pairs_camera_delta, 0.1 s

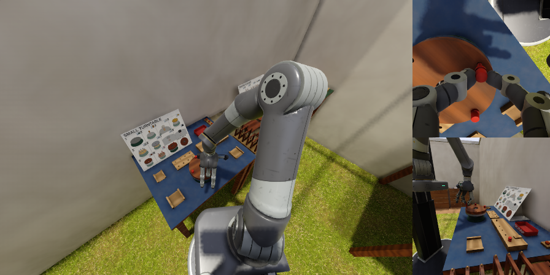R 17 201 833, 1 71 70, -11 70 -71, 10, tips 0 -18 175, 30 93 177, 0 15 177, -30 93 177. Base. Camera 1703, 0 -66 -75

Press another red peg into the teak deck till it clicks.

position x=+0 y=+1 z=+1 rotation rx=+0.1 ry=+0.0 rz=+0.0 grip=-10 thumb thumb_x=+0 thumb_y=+12 thumb_z=-5 index index_x=+0 index_y=+0 index_z=+0 middle middle_x=+0 middle_y=-19 middle_z=-8 ring ring_x=+0 ring_y=+0 ring_z=+0 | base forward=+0 left=+0 turn_left=+0.0
